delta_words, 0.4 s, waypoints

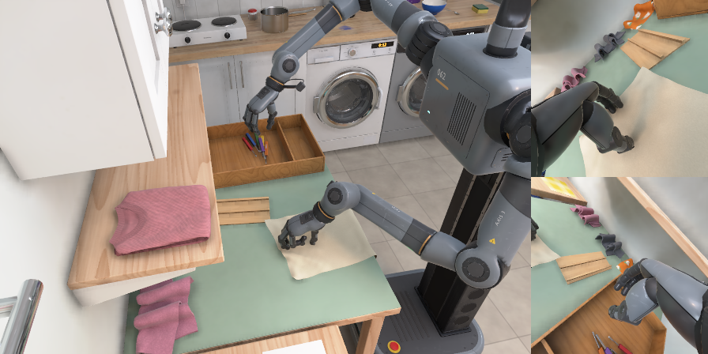R -40 675 1065, -1 100 0, -86 -1 -51, 30, tips 16 24 124, 26 70 125, 6 70 124, -15 70 121. L 62 862 725, -1 100 0, 100 1 7, 59, tips 17 -9 124, 27 -84 125, 6 -84 124, -13 -41 67. Base. Camera 1699, -3 64 77, 100 5 0

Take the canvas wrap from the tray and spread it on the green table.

R left 1 open 1t500500500i500500500m500500500r500500500 L left 9 down 2 near 18 cw 3 open 1t500500500i500500500m500499500r500500500 B500500500
